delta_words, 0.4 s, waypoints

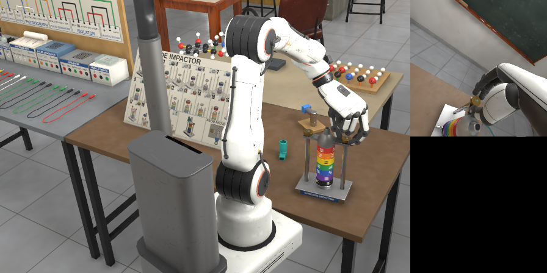R 384 853 1354, -1 100 0, 79 0 -61, 27, tips 21 43 176, 34 92 178, 9 90 177, -13 59 82, -31 58 74. Base. Camera 1083, -4 52 85, 100 7 0

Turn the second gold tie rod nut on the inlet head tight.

R left 1 up 2 near 2 ccw 41 close 3t501503500i500498500m500500501r499498512l501497510 B500500500
